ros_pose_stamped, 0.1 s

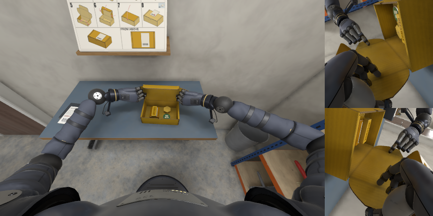R 570 -115 985, 90 22 -38, -24 97 -1, 30, tips 15 15 124, 15 76 126, 6 44 74, -10 40 66, -21 39 59. L 590 127 986, 85 -37 -38, 40 92 1, 29, tips 15 -16 124, 15 -76 125, 6 -43 74, -10 -40 66, -22 -39 60. Base. Head 0 52. Camera 125 0 1434, 62 0 -79, 0 -100 0
right_pose: {position: {x: 0.5703, y: -0.1149, z: 0.9848}, orientation: {x: -0.104, y: 0.823, z: 0.064, w: 0.555}}
right_gripper: {position: 0.0299}
right_thumb: {thumb_x: 0.0152, thumb_y: 0.0149, thumb_z: 0.1243}
right_index: {index_x: 0.0150, index_y: 0.0760, index_z: 0.1257}
right_middle: {middle_x: 0.0062, middle_y: 0.0436, middle_z: 0.0743}
right_ring: {ring_x: -0.0097, ring_y: 0.0402, ring_z: 0.0660}
right_little: {little_x: -0.0212, little_y: 0.0393, little_z: 0.0593}
left_pose: {position: {x: 0.5901, y: 0.1268, z: 0.9855}, orientation: {x: 0.172, y: 0.812, z: -0.112, w: 0.546}}
left_gripper: {position: 0.0289}
left_thumb: {thumb_x: 0.0145, thumb_y: -0.0157, thumb_z: 0.1244}
left_index: {index_x: 0.0153, index_y: -0.0763, index_z: 0.1253}
left_middle: {middle_x: 0.0060, middle_y: -0.0430, middle_z: 0.0737}
left_ring: {ring_x: -0.0100, ring_y: -0.0405, ring_z: 0.0661}
left_little: {little_x: -0.0216, little_y: -0.0393, little_z: 0.0598}
base: {forward: 0.0000, left: 0.0000, turn_left: 0.000}
head: {pan: 0.000, tilt: 0.906}

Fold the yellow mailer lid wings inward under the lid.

right_pose: {position: {x: 0.5668, y: -0.1113, z: 0.9848}, orientation: {x: -0.062, y: 0.824, z: 0.041, w: 0.561}}
right_gripper: {position: 0.0165}
right_thumb: {thumb_x: 0.0152, thumb_y: 0.0176, thumb_z: 0.1250}
right_index: {index_x: 0.0149, index_y: 0.0761, index_z: 0.1258}
right_middle: {middle_x: 0.0062, middle_y: 0.0432, middle_z: 0.0743}
right_ring: {ring_x: -0.0097, ring_y: 0.0402, ring_z: 0.0661}
right_little: {little_x: -0.0210, little_y: 0.0393, little_z: 0.0594}
left_pose: {position: {x: 0.5869, y: 0.1252, z: 0.9845}, orientation: {x: 0.128, y: 0.817, z: -0.086, w: 0.555}}
left_gripper: {position: 0.0273}
left_thumb: {thumb_x: 0.0155, thumb_y: -0.0177, thumb_z: 0.1244}
left_index: {index_x: 0.0153, index_y: -0.0764, index_z: 0.1253}
left_middle: {middle_x: 0.0059, middle_y: -0.0432, middle_z: 0.0740}
left_ring: {ring_x: -0.0101, ring_y: -0.0405, ring_z: 0.0656}
left_little: {little_x: -0.0211, little_y: -0.0395, little_z: 0.0596}
base: {forward: 0.0002, left: 0.0000, turn_left: 0.000}
head: {pan: 0.001, tilt: 0.906}
